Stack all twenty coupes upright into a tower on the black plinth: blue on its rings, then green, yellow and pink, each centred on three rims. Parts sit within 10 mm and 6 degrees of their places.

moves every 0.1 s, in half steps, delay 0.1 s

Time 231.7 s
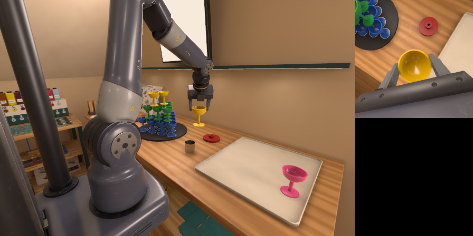C517 R523547441501588547600499498070e474451359

R443476587500478500500
R443476587502478502500
R443476585502480502500
R443474585502480500500
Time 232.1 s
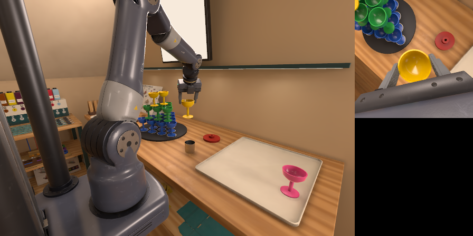C517 R511542461493589546599500515070e475454368

R443474585502480500500
R443474585502482500500
R443476585500484500500
R443476585500484500500
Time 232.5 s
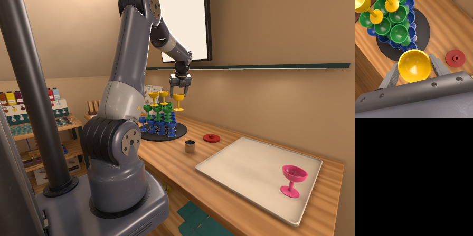C517 R498537480487588545596500529070e474458379

R443478585502484500500
R443480585502486500500
R443488585502488500500
R446496581502488500500
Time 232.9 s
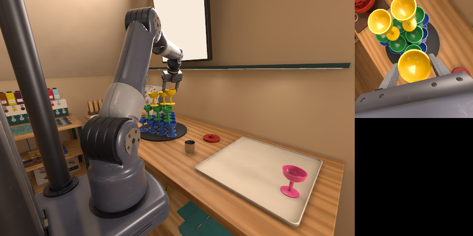C517 R485532499482589543592500540070e473466393

R458512560502492502500
R474520534502496502500
R491514513
hold
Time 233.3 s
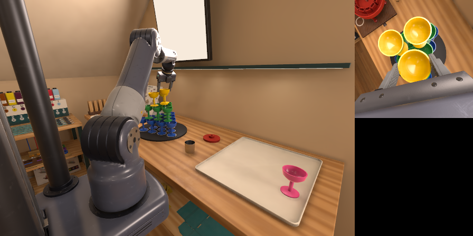C517 R476535513478588542589500546070e471476405

hold
hold
R496506500
R492516501
R492522501
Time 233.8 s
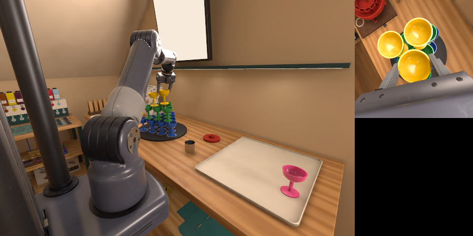C517 R475536514478588542589500546070e471477406

R496518500
R498512498
R500506498500500500514
R500502496
